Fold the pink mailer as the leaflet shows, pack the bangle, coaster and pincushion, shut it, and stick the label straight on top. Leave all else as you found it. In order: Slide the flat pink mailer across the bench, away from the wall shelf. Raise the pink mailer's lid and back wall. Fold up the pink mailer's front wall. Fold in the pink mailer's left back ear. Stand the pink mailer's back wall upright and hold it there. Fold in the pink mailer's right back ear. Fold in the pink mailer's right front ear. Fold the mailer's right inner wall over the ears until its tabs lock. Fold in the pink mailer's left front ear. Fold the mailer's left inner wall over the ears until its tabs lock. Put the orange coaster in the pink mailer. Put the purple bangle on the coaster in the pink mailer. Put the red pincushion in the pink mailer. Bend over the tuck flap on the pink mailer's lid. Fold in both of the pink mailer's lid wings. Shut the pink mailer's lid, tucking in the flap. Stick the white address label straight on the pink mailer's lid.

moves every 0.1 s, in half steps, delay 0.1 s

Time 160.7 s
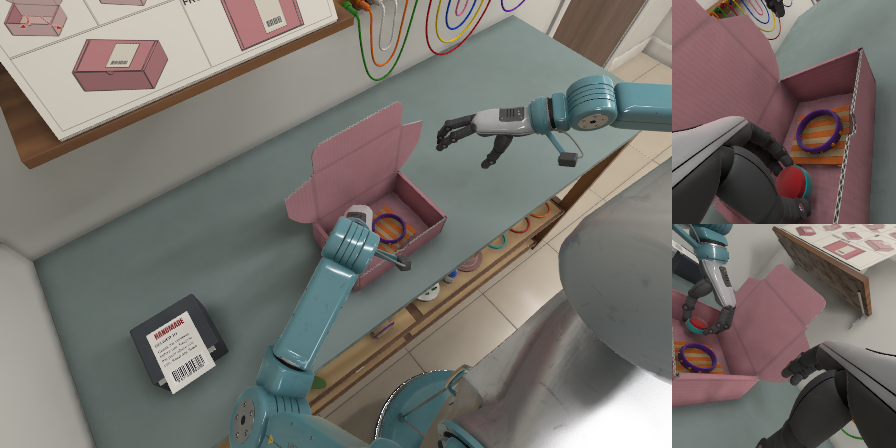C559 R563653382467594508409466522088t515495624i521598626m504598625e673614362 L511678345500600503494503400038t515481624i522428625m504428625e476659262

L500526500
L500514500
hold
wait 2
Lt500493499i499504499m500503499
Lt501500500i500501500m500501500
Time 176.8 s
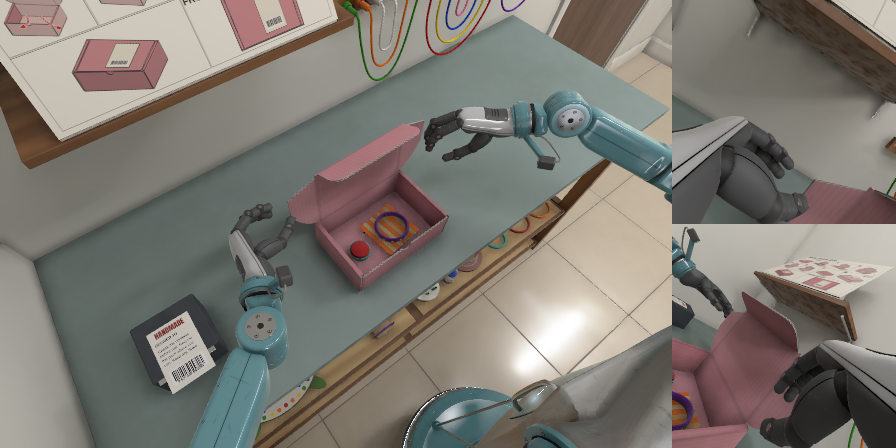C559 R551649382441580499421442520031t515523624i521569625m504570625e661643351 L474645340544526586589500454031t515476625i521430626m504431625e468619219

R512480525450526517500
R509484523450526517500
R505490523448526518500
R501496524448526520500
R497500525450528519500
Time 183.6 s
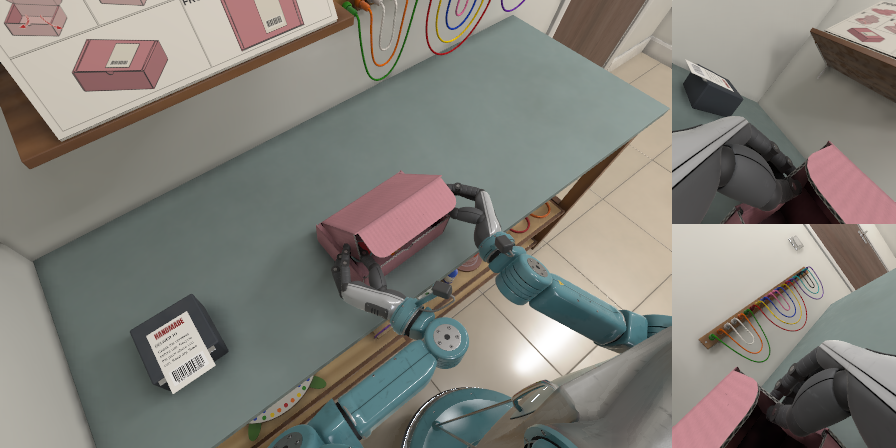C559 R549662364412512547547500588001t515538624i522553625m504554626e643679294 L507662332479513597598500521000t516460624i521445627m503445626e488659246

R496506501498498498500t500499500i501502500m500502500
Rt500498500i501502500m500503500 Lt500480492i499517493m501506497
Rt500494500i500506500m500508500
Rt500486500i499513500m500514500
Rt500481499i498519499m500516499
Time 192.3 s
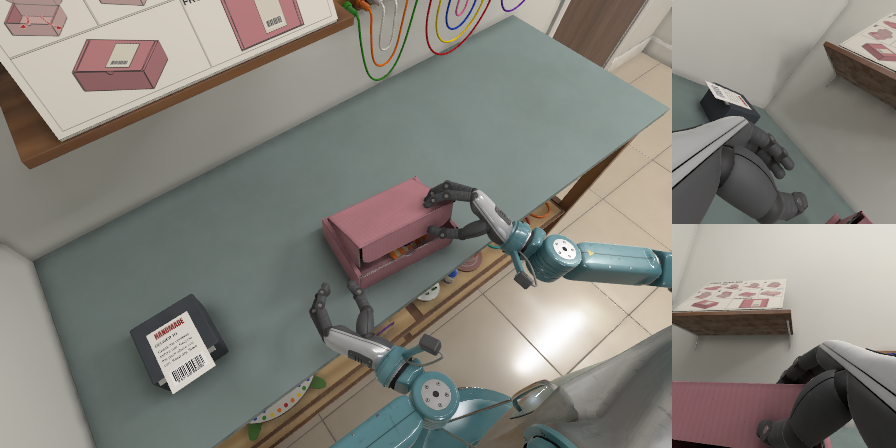C559 R545658349407536513481428567037t517520624i521570625m505575625e665669323 L501660313483514598599500517028t515475624i521431626m505432625e479648228

R503520493t499508499i499494499m500495499
R503516495t499506499i499495499
R504512497t500503500i500497500m500495500
Rt499501500i500499500m500496500
R500502500t499500500m500497500
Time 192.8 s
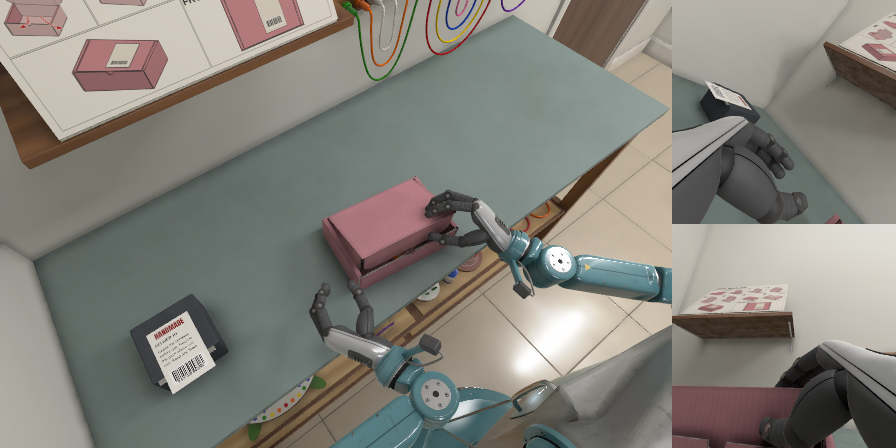C559 R546663347407533513482426565033t516523624i521568625m505574625e666672317 L501660313483513598599500517028t515475624i521431626m505432625e479648228

Rt499500500i500501500
Rt499499500
hold
hold
Rm500498499
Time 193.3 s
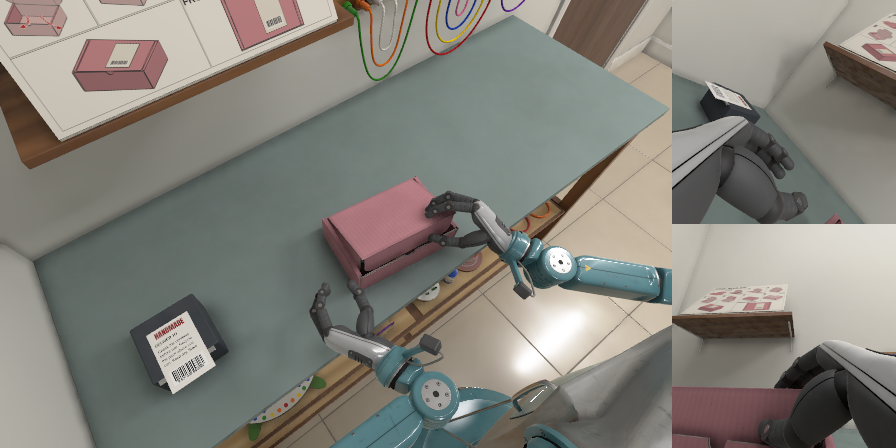C559 R546663347407533513482426565035t516521624i521569625m505574626e666672316 L501660313483513598599500517028t515475624i521431626m505432625e479648228

R498498502495502497500m500499500
R500492502486504486500t500501500m500499500e502476544
R500490500477506477500t500499500i500501500m500501500e501464566
R502494498472508474500t500499500i500502500m500501500e493464566
R503500492472506474500t500497500i500503500m500503500
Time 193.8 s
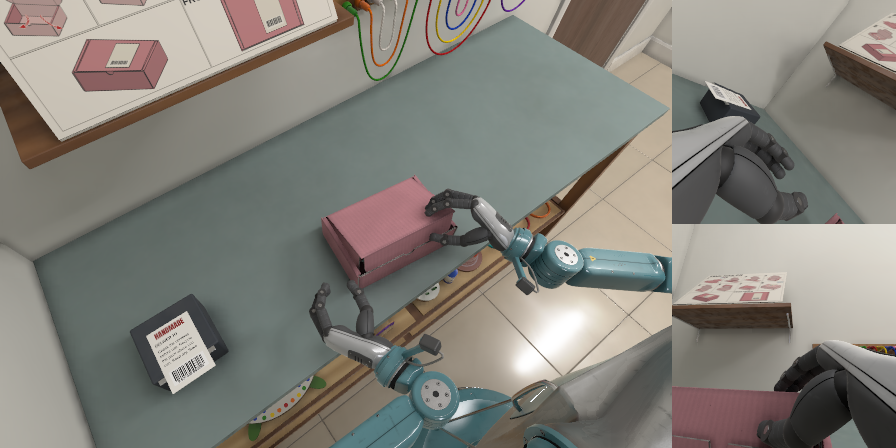C559 R546662348410542512478434572036t516520624i521569625m505575626e666668324 L501660313483513598599500517028t515475624i521431626m505432625e479648228

R505504489470504476500t500497500i500504500m500502500
R505508489471502478500t500492500i500510500m500506499
R504510487471502480500t499489500i500514500m499510498
R504512487471502480500i500512500m499509498
R505514489473500482500m498506499
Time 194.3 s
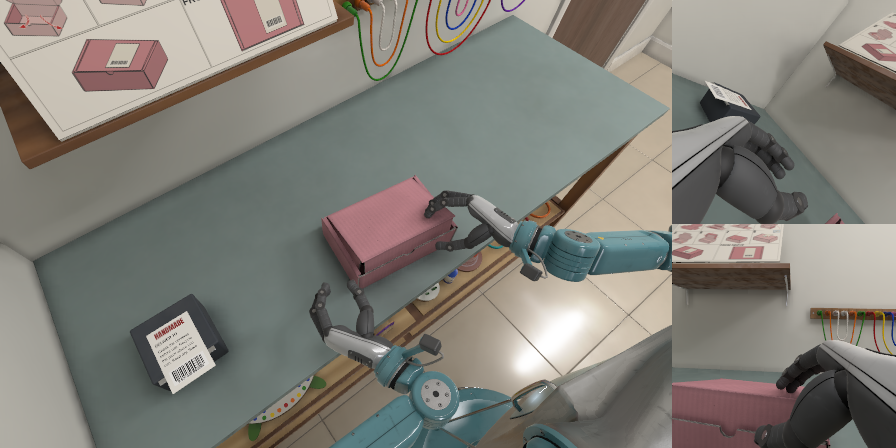C559 R547663345421561502470459586054t516513624i521579625m505586626e663662333 L501660313483513598599500517028t515475624i521431626m505432625e479648228

R503516492476500485500e488486518
R503518493478500487500m498499500
R501518496482500490500m498497500
R500516498487500494500m498495500
R500512498m499494500
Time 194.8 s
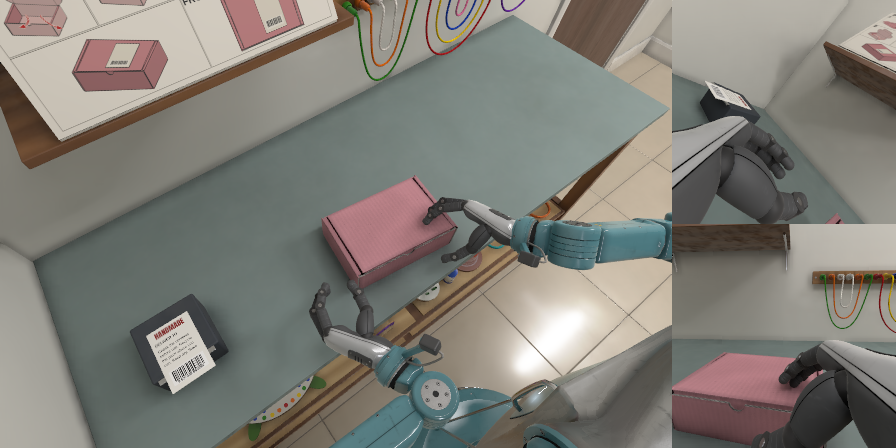C559 R548667342429570489466481592068t515507624i521586625m504594624e660659337 L501660313483513598599500517028t515475624i521431626m505432625e479648228

Rm499493501
Rm499493501
Rm499492501
Rm499491500
R500494498m499491500
R500472498m499491500
R500450500
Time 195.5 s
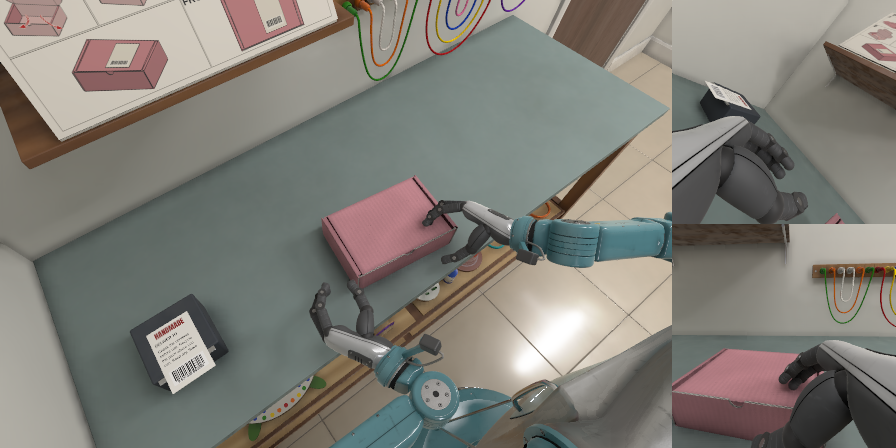C559 R549668342430571487466484593065t515507624i521586625m504588625e660659337 L501660313483514598599500517028t515475624i521431626m505432625e479648228

R500440500m501501500e479478525
R500452500m501504500e483480523
Re490488512
R500492500
hold
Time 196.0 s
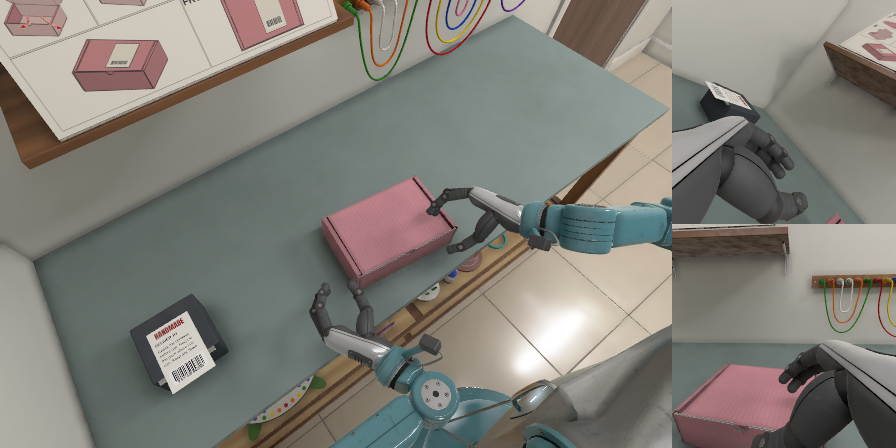C559 R549657342430571487466484593064t515507624i521586625m504586625e656656342 L501660313483514598599500517028t515475624i521431626m505432625e479648228

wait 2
L498498502502500500500
L497490505508500501500
L493476509516498502500
L490464514525498505500e506508501
L486452516535496507500e510512497
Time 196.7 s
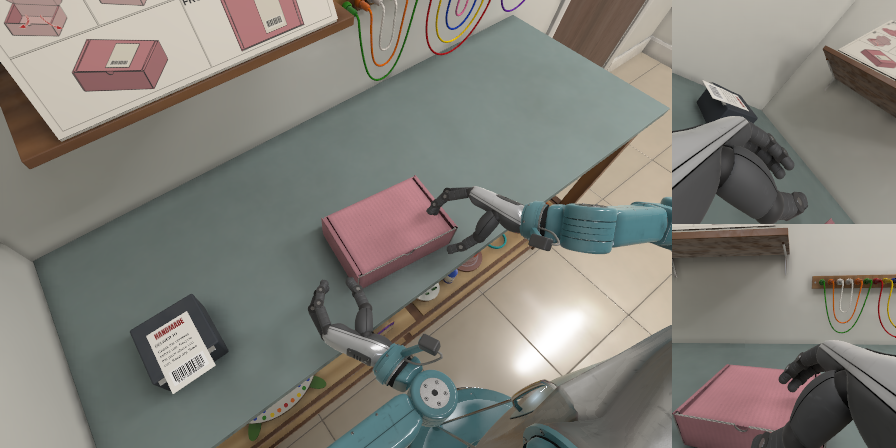C559 R549657342430570486466484593064t515507624i521586625m504586625e656655342 L500657314483508598598499517028t515475624i521431626m505432625e479648229

L484440514544496508500e513516494
L481428509550496511500e515516494
L478420503555498516500e515518492
L479414495558498522500e519520489
L482412486559498528500e523522489
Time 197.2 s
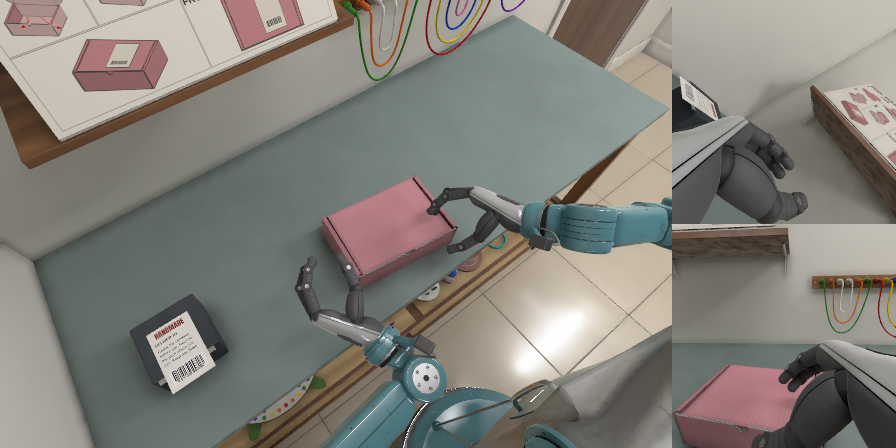C559 R549657342430570486466484593064t515507624i521586625m504586625e657655342 L495639317481468593598501520028t515475624i521431626m505432625e482652227

L486414476558496536500e524522486
L491422467555496543500e526524484
L497434464548498550500e529524480
L501448464538496555500e531522475
L505464465525494559500e533520473
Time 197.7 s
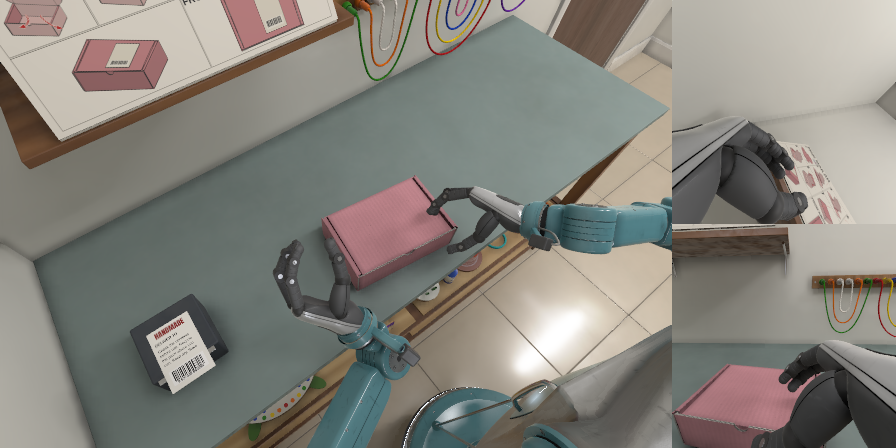C559 R549657342430570486466485593064t515507624i521586625m504586625e657655342 L493616309499424565594523527028t515475624i521431626m505432625e488658223

L506484473511492563500e534520469
L501504482499488563500e536518467
L492522489486484561500e538514466
L480540491476480556500e539512464
L469556492467476549500e539510460
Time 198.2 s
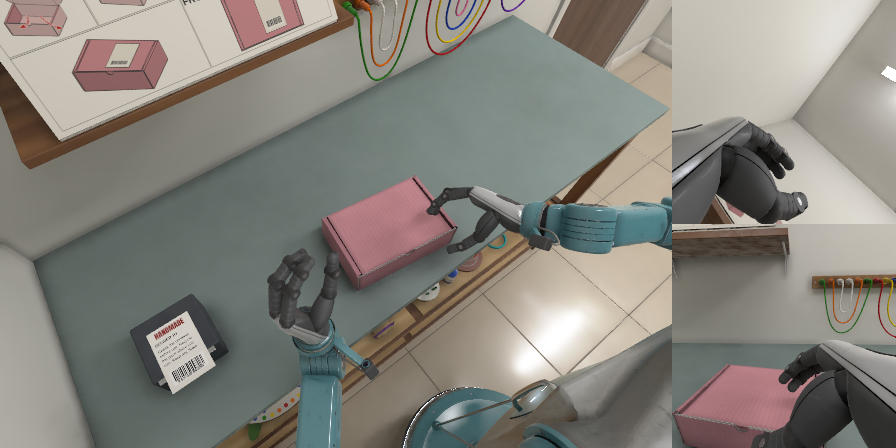C559 R549657342430570486466484593064t515507624i521586625m504586625e657655342 L495614303536430562566566536028t515475624i521431626m505432625e497662215

L454566490460472542500e539508460
L441574484455468537500e541504460
L430580474454466529500e541502462
L424584462451466523500e539500462
L420586453450466517500e537498464
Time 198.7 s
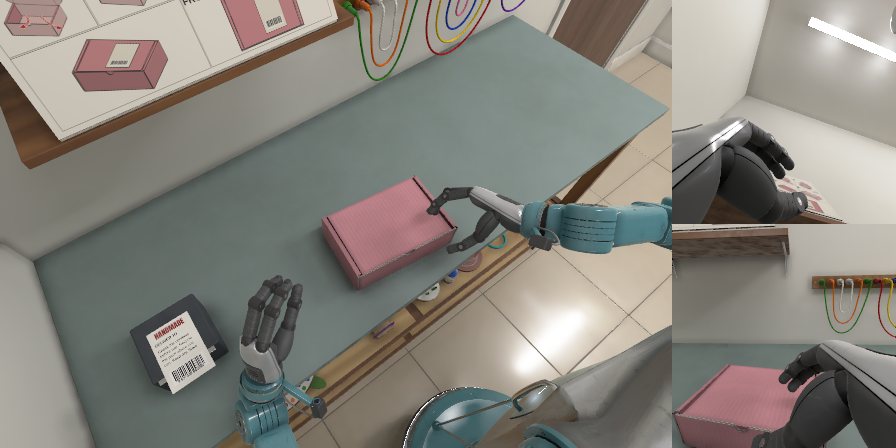C559 R549657342430570486466484593064t515507624i521586625m504586625e657655342 L482633300535473589529594517028t515475624i521431626m505432625e507664205

L419584443451466511500e536496467
L422578434454466507500e534494469
L430572431458468504500e530492471
L437562430464472501500e527492474
L446552433470474500500e523494478
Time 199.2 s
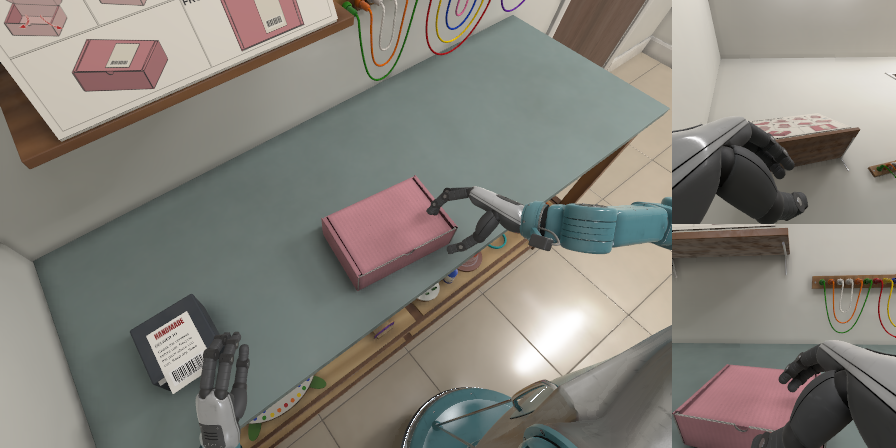C559 R549657342430570486466484593064t515507624i521586625m504586625e657655342 L460656285508516598520596483028t515475624i521431626m505432625e516663196

L457542441474478500500e520494483
L469532454480484499500e514494488
L479520467488490498500e511496490
L490510483494494499500
hold
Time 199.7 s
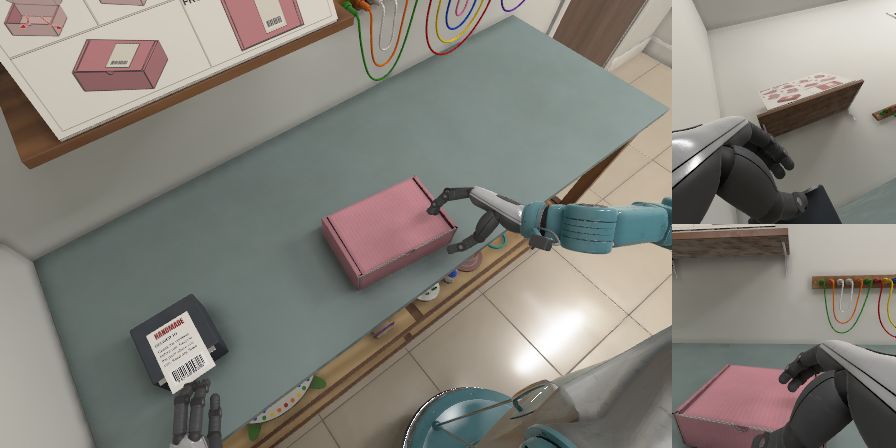C559 R549657342430570486466484593064t515507624i521586625m504586625e657655342 L449667271492536593525591467028t515475624i521431626m505432625e520661192

L500500500
hold
hold
L488504512t500499500i500502500m500501500
L475508524500502502500t500497500
L468508531500504502500t500490498i500507498m500503499
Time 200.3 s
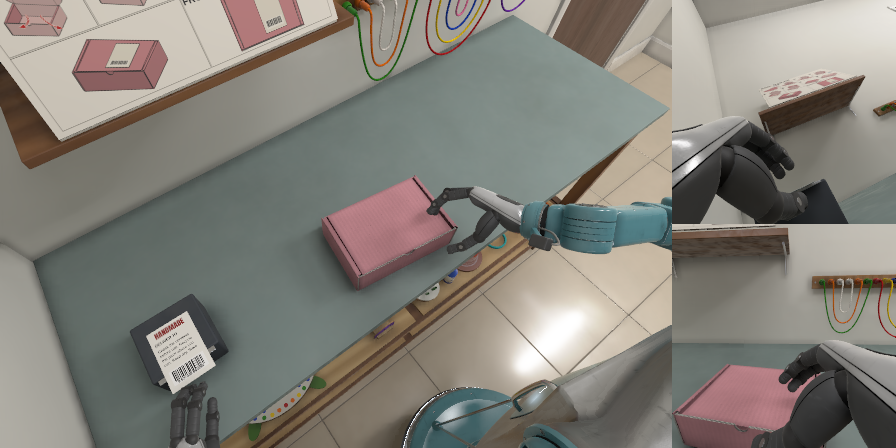C559 R549657342430570486466484593064t515507624i521586625m504586625e656655342 L448668271491537592525591466028t515475624i521432626m505432625e520661192

L470508533t500498500i500502500m500501500
L474504530t500493498i500506498m500503499
L479502525t500503501i500498501m499500501
L488500514t500503501
L497500505
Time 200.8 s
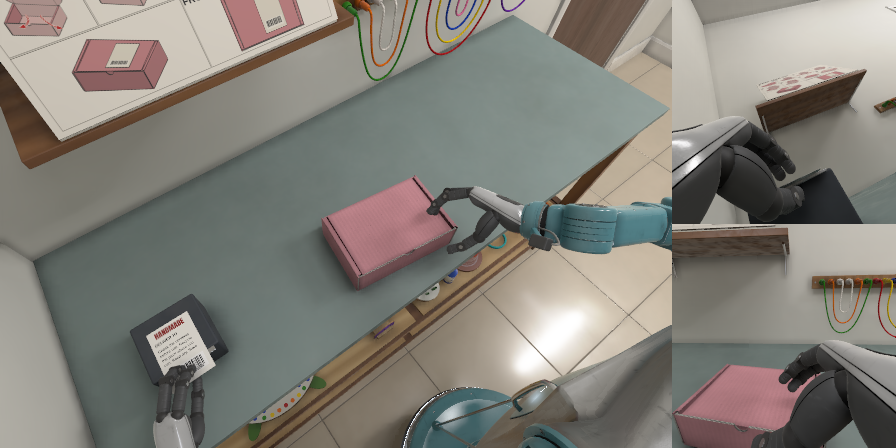C559 R549657342430570486466484593064t515507624i521586625m504586625e656655342 L441669279492537593524591466017t516468623i521438624m504435625e511662199

hold
hold
hold
Le503508510
Le511518523
Le515526534
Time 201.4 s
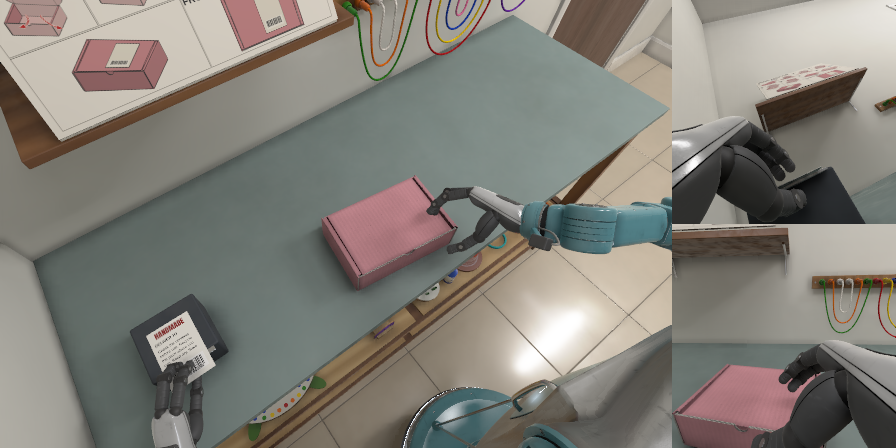C559 R549657342430570486466484593064t515507624i521586625m504586625e656655342 L440669279492537593524591466023t515472624i521434625m504434626e511663200

Le516530540
Le514528540
hold
hold
hold
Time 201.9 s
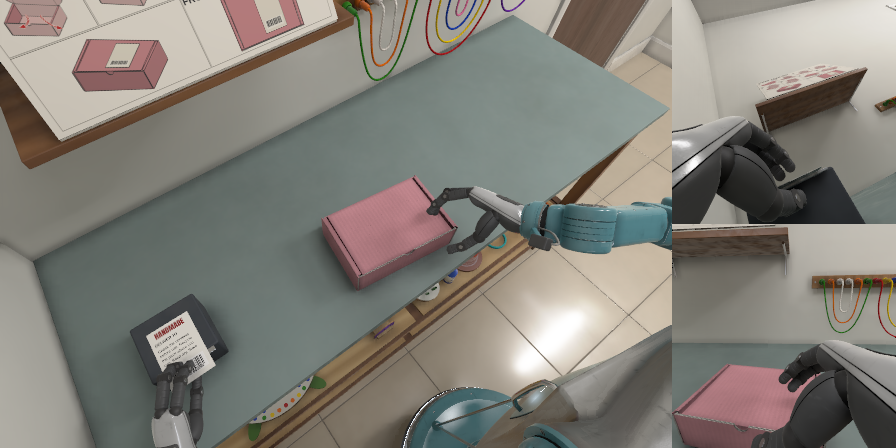C559 R549657342430571486466484593064t515507624i521586625m504586625e657655342 L440669280492537593524591466023t515472624i521434625m504434626e515669208

hold
Rt500503500i500496500m500497500 Lt500497500i500503500m500504500
Rt500505500i500494500m500495500 L500502500500502498500t500494500i500505500m500506500
R498500500t500505500m500495500 Li500505500
Rt500505500i500495500m500495500 Lt500495500i500506500m500506500
Rt500504500i500495500m500495500 Lt500495500i500506500m500506500
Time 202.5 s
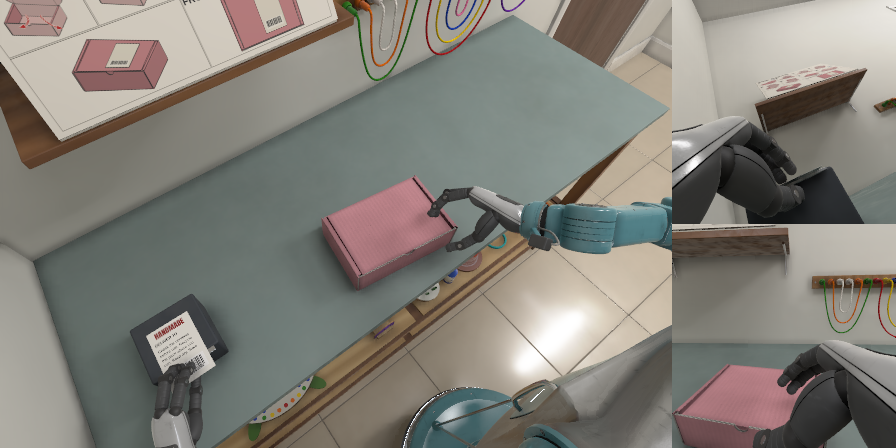C559 R548657342430570486466484593055t515511624i521581625m504582625e656655342 L440670279493537593524591465013t515467625i521439626m504439626e514669208

Rt500504500i500495500m500495500 Lt500495500i500506500m500506500
Rt500504500i500495500m500495500 Lt500495500i500506500m501501499
Rt500504500i500496500m500495500 Lt500495500i500506500
Rt500504500i500496500m500495500 Lt500495500
Rt500504500i500496500m500495500 L500498500t500497499i500503498m500504499
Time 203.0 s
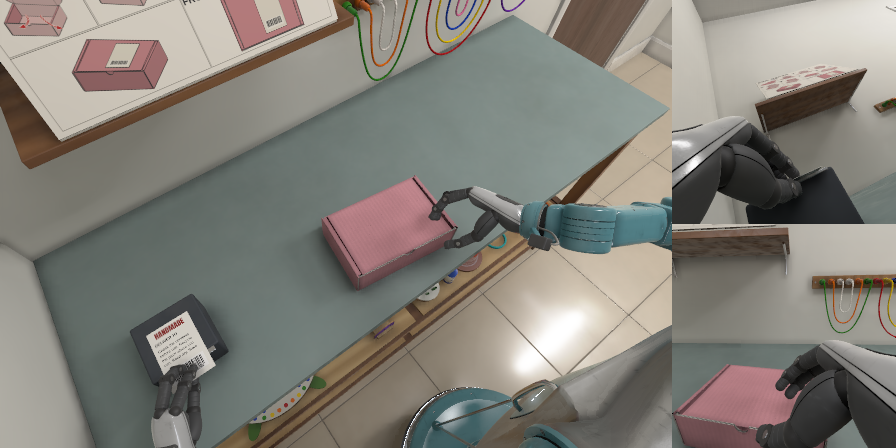C559 R548657342430570486466484593042t515517624i521573625m504574625e656655342 L440669279493537593524591465002t516461625i521446627m504442626e514669208

Rt500504500i500496500m500495500 L502490498t500493497i499506497m500506499
Rt500504500i500496500m500495500 L503478495t501488495i499509496m500507498e505500493
Rt500504500i500496500m500495500 L506470489t501490496i499507497m500504498e510498486
Rt500504500i500496500m500495500 L512466482t502490496i499508497e513494480
Rt500505500i500496500m500495500 L518462473t502490496e518492473
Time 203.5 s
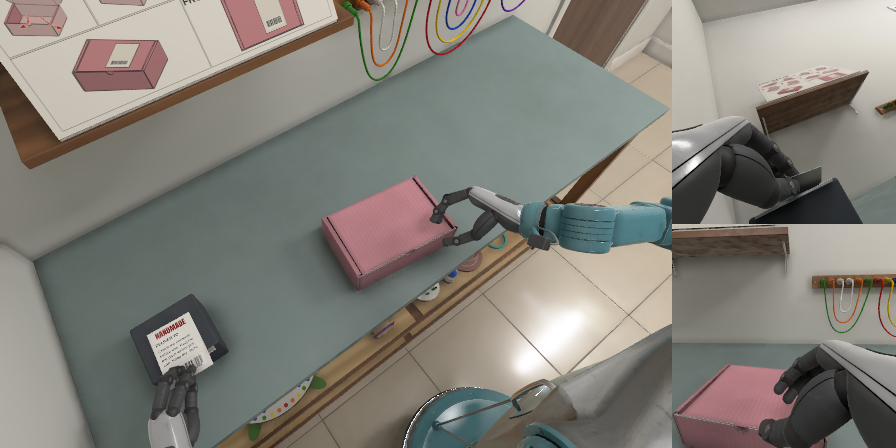C559 R548657342430571486466485593029t515523624i521568625m504567625e656656342 L441665278493538592524590465000t515458624i521448625m504446625e515668207

Rt500505500i500496500m500495500 L522462469t502494498i500505498m500502500
Rt500505500i500496500m500495500 L525462464500500500500
Rt500505500i500496500m500495500 L529462462
Rt500505500i500496500m500495500 L532464459m500502499
Rt499505500i500496500m500495500 L537468464
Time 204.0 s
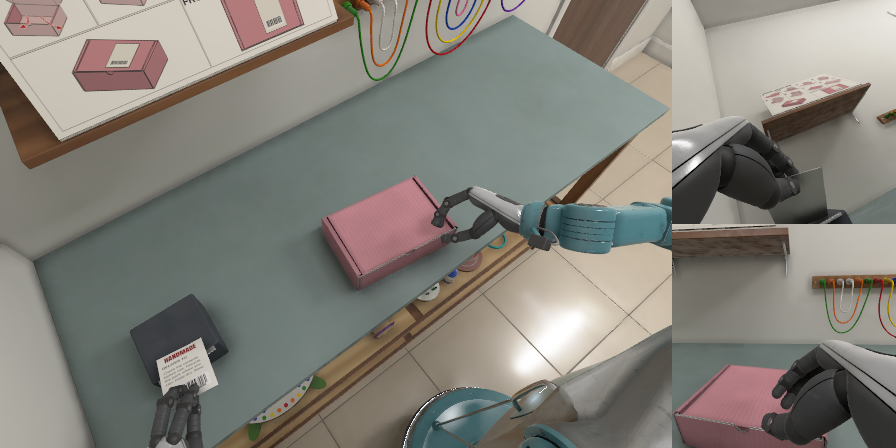C559 R548657342430570486466484593016t516529624i521562625m504559625e656655342 L448655269493538592525590465000t515459624i522448625m504445625e521666198

Rt499505500i500496500m500495500 L541476488
Rt500505500i500495500m500495500 L545486516
Rt500505500i500495500m500495500 L555492545502502502500e538512509
Rt500505500i500495500 L568496565502504502500e541516516
Rt500505500i500495500 L574496578e541516518
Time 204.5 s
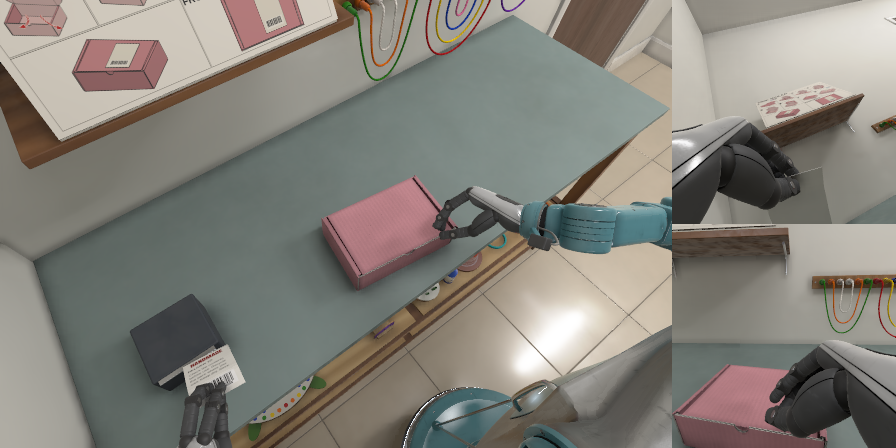C559 R548657342430571487466484593002t515537625i521555625m504552626e656655342 L460650272493537593524591465000t515459624i522448625m504445625e530665194

Rt500505500i500496500 L576496582502504500500e535506505
Rt500502499i500498499m500499499 L578496582t502492497i499506498e518490485
Rt500507498i500495498m500498499 L578496582500504502500t503491496i499507497m500503498e502482473
Rt501511496i499492497m500496498 L578498582500504502500t503490496e493488483
R501500506500502500500i499493498m500497499 L578498582502504500500e494500501
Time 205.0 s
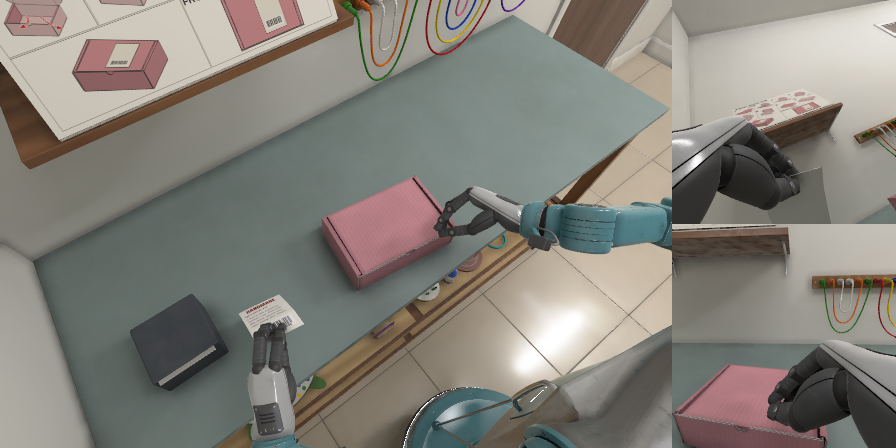C559 R548657342430571487466484593000t515541624i521551625m504550625e656655342 L480649293496536593522591466000t515459623i521448625m504446625e537665193

R500498528496508501500t501503499i499498499m500499500 L581498583502504500500t503489496i499508497m500503499e492510513
R498498557492516503500i500498499 L581496583e485514520
R496498583488524504500t501502499 L578496582500504502500
R494496600485528506500 L576496582
R493496604485530506500 L577498584500504502500
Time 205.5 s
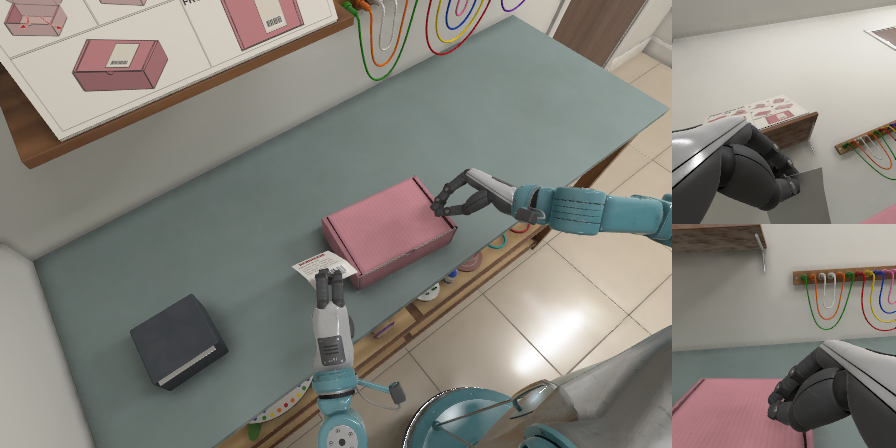C559 R548656355428568491479490597000t515541624i521551625m504549625e656655343 L501648315498535594521592466000t515459623i521448625m504446625e534667196

R494498600487528506500e481488511 L579496584502504500500
R496498583488524504500e483486510 L579498584502504500500
R497496561492518503500t501504499e485490508 L579498584500504502500
R499498533496510503500 L576500582
L572500579500504502500
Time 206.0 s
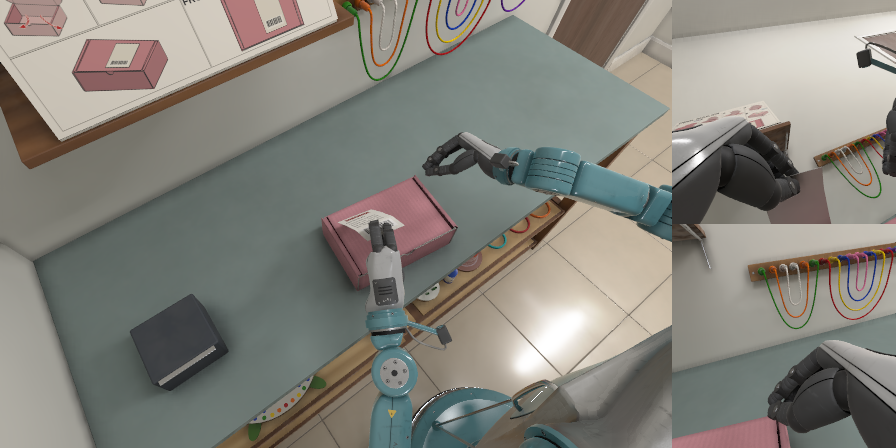C559 R546656376424565499499500600000t515541624i521551625m504549625e651652345 L522647336500533594520592467000t515459623i521448625m504446625e517671211

L562498566
L545498548500504500500
L524500525
L507502509t503493498i499505498m500501499e492500511
Le488498504
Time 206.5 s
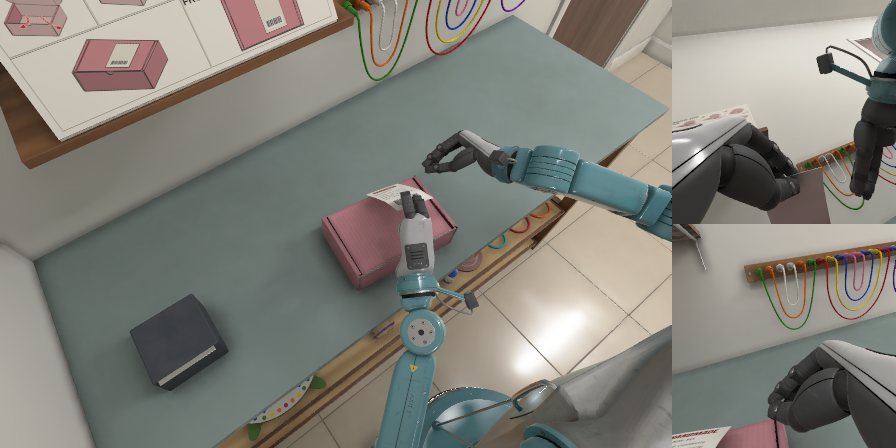C559 R546656377424564500500500600000t515541624i521551625m504549625e651652345 L534647349502533594519593467000t515459623i521448625m504446625e518676229

Rt500503499 L500500500
hold
L500504500503500495500
L496514501510496486500
R498502498 L498528500511496480500e623520482
